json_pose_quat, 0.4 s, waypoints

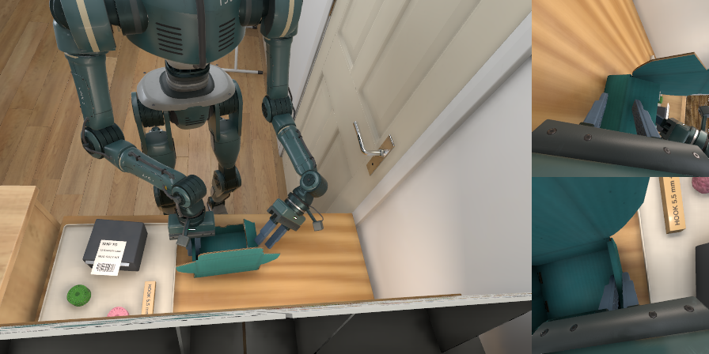R 470 -110 39, 34 -7 -94, -20 -98 0, 9. L 514 77 65, 36 -73 -58, -14 -65 74, 44. Base. Camera 763 -159 875, -46 32 -83, 36 92 16
{"right": {"position": [0.470, -0.110, 0.039], "rotation": [0.017, 0.980, -0.099, 0.175], "gripper": 0.009}, "left": {"position": [0.514, 0.077, 0.065], "rotation": [0.416, 0.888, 0.012, 0.197], "gripper": 0.044}, "base": [0.000, 0.000, 0.000]}

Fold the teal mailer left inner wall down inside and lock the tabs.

{"right": {"position": [0.469, -0.110, 0.038], "rotation": [0.017, 0.980, -0.099, 0.173], "gripper": 0.000}, "left": {"position": [0.510, 0.061, 0.068], "rotation": [0.299, 0.928, -0.026, 0.220]}}
